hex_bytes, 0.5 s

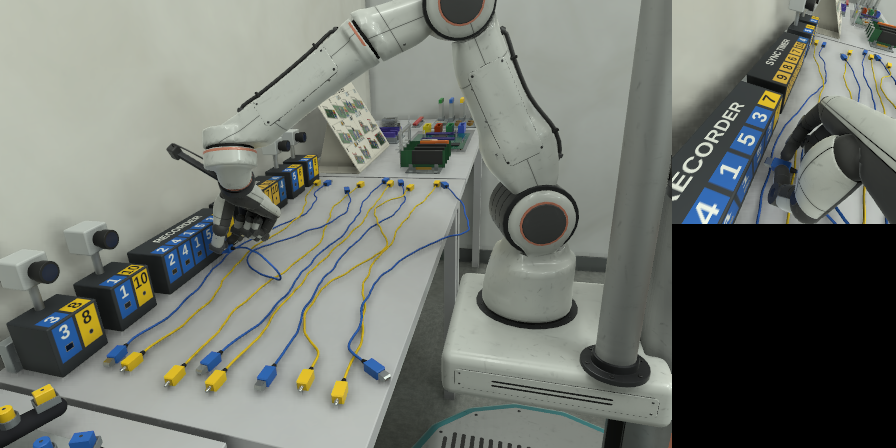R -264 398 934, -40 91 5, 35 10 93, 1, tips 25 51 155, 26 82 156, 9 64 89, -15 61 79, -31 59 72. Base. Camera 429, -3 36 93, 100 8 0

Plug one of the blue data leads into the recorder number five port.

8287E07D07E69B7738FFF8008008008008008008007F38008047FB812800800800800800800
